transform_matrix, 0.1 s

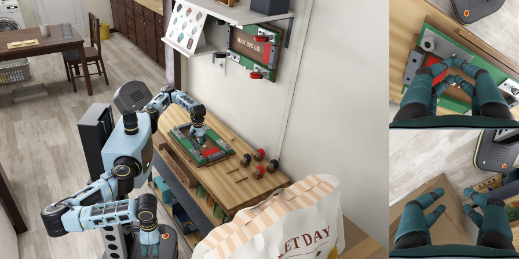R 231 -450 162, 1 0 -100, -16 99 0, 33, tips 19 -25 131, 19 25 131, -19 25 131, -19 -25 131. L 323 272 92, 0 0 -100, -91 41 0, 0, tips 19 5 131, 19 -8 132, -19 -6 131, -19 6 130. Base. Camera 445 -1081 1129, -8 82 -57, 99 11 1
right matrix: -0.988 -0.157 0.007 0.231 -0.157 0.988 0.001 -0.450 -0.007 0.000 -1.000 0.162; gripper: 0.033; thumb: 0.019 -0.025 0.131; index: 0.019 0.025 0.131; middle: -0.019 0.025 0.131; ring: -0.019 -0.025 0.131
left matrix: -0.406 -0.914 -0.002 0.323 -0.914 0.406 -0.001 0.272 0.002 0.002 -1.000 0.092; gripper: 0.000; thumb: 0.019 0.005 0.131; index: 0.019 -0.008 0.132; middle: -0.019 -0.006 0.131; ring: -0.019 0.006 0.130
base: 0.000 0.000 0.000

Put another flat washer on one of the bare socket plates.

left matrix: -0.405 -0.914 -0.003 0.323 -0.914 0.405 -0.002 0.272 0.003 0.002 -1.000 0.089; thumb: 0.019 -0.001 0.129; index: 0.019 0.003 0.127; middle: -0.019 0.001 0.128; ring: -0.019 -0.001 0.127
